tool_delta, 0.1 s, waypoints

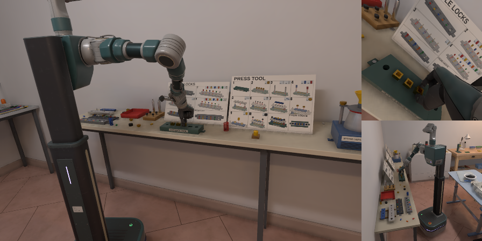R -10 416 1203, 1 100 0, 35 -1 94, 5, tips 16 32 124, 15 60 126, 6 45 63, -10 43 56, -22 42 50. Base. Camera 457, -2 31 95, 100 8 0

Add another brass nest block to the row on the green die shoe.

R500500501500499501495t500510497i502487495m500500500r500499501l501499501 B500500500
